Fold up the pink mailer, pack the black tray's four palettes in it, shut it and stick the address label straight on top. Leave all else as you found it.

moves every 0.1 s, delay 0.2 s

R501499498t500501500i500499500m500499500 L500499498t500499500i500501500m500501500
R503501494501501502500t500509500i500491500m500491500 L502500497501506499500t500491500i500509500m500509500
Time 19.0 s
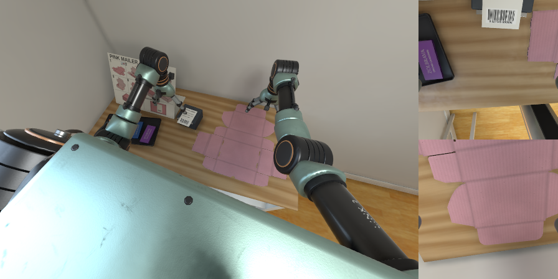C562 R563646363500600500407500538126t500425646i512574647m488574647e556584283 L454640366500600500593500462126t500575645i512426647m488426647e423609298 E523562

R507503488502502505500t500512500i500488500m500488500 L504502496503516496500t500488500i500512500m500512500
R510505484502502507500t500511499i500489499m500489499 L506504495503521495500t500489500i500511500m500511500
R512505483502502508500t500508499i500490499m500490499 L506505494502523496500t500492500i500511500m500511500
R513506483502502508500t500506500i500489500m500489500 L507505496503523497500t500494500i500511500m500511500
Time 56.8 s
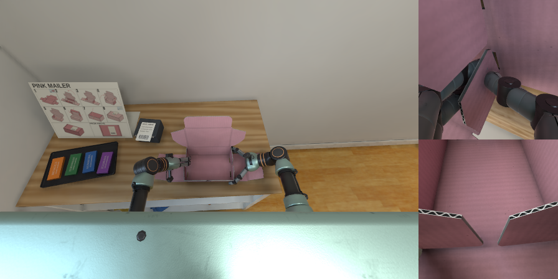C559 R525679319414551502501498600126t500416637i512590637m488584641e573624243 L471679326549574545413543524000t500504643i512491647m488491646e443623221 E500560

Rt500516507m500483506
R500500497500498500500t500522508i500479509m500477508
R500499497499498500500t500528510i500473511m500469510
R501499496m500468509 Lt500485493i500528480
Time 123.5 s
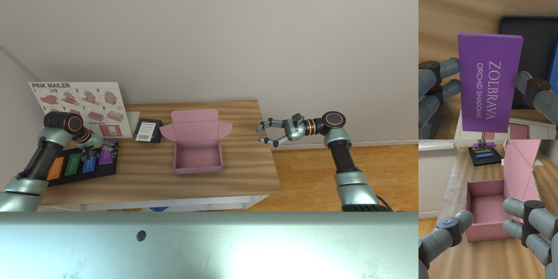C559 R552626332404529499499500600028t500477645i512522646m488522647e604610253 L388654321499600500402499480050t500534645i512467647m488467647e384599241 E500560

L561498507500491500500
L562499507502491498500
L562499506505490497500
L560499506507490498500
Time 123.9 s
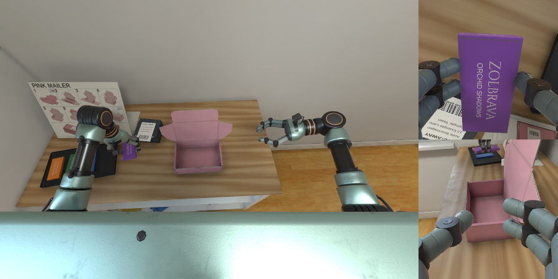C559 R552626332404529499499500600028t500477645i512522646m488522647e604610253 L418652326501600502406501466050t500534645i512467647m488467647e412617249 E500560

L559500506505491501500
L547499504503493502500
L524498502
L505500500
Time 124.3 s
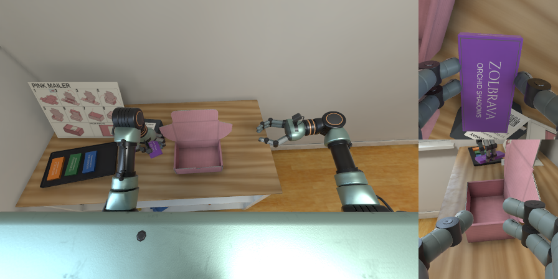C559 R552626332404528499499500600028t500477645i512522646m488522647e604610253 L442652329500600509412504453050t500534645i512467647m488467647e444623250 E500560

hold
hold
hold
hold
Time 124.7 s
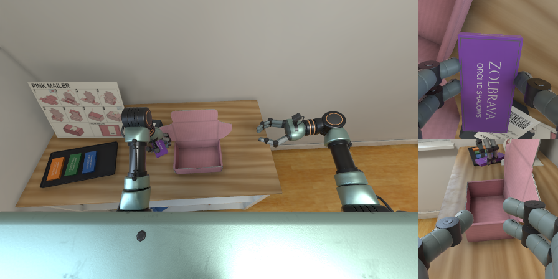C559 R552626332404529499499500600028t500477645i512522646m488522647e604610253 L444652329499600509412504453050t500534645i512467647m488467647e447623250 E500560

L500499500
hold
L498500499
hold
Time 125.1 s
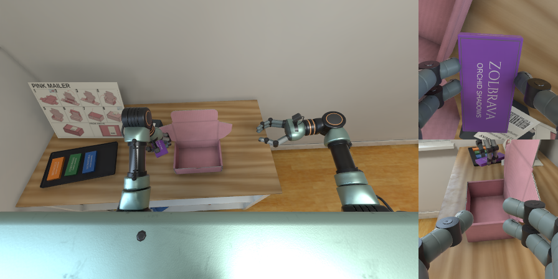C559 R552626332404528499499500600028t500477645i512522646m488522647e603610253 L444652330499600509412504453050t500534645i512467647m488467647e446623250 E500560

L499499499
hold
B494503493
B484510479
